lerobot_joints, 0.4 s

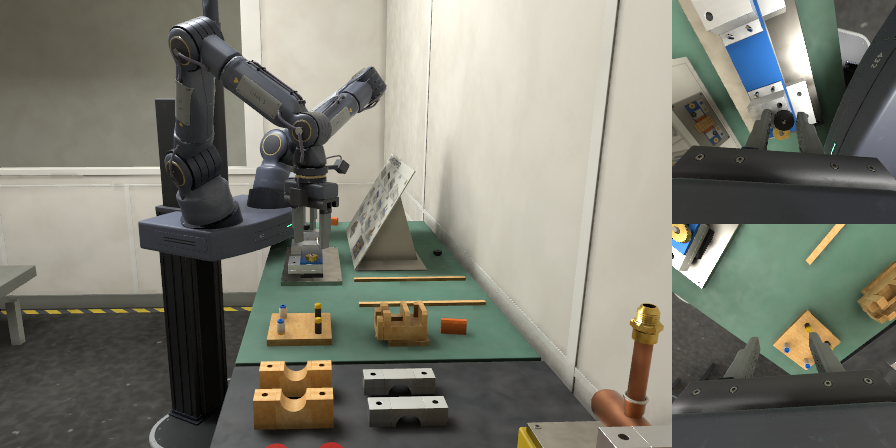R joints 10 27 1 95 -25 57 -73, 476 -313 162, 0 0 -100, 97 -22 0, 62. L joints 0 52 53 128 -66 60 19, 268 7 100, 0 0 -100, -99 -11 0, 31. Torso joints 582. Base. Camera 1017 -1212 449, -46 86 -24, 88 47 0
{"right_j1.pos": 10.4, "right_j2.pos": 27.4, "right_j3.pos": 1.4, "right_j4.pos": 94.7, "right_j5.pos": -24.7, "right_j6.pos": 57.2, "right_j7.pos": -72.8, "right_grip.pos": 56, "left_j1.pos": 0.0, "left_j2.pos": 51.8, "left_j3.pos": 52.6, "left_j4.pos": 128.3, "left_j5.pos": -66.5, "left_j6.pos": 59.9, "left_j7.pos": 19.3, "left_grip.pos": 28, "t1.pos": 581.9, "forward.pos": 0.0, "left.pos": 0.0, "turn_left.pos": 0.0}

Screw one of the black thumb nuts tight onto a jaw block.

{"right_j1.pos": 10.4, "right_j2.pos": 27.3, "right_j3.pos": 1.5, "right_j4.pos": 94.6, "right_j5.pos": -24.7, "right_j6.pos": 57.4, "right_j7.pos": -72.8, "right_grip.pos": 56, "left_j1.pos": -5.4, "left_j2.pos": 47.2, "left_j3.pos": 45.9, "left_j4.pos": 128.0, "left_j5.pos": -61.7, "left_j6.pos": 54.5, "left_j7.pos": 67.0, "left_grip.pos": 28, "t1.pos": 580.7, "forward.pos": 0.0, "left.pos": 0.1, "turn_left.pos": 0.0}
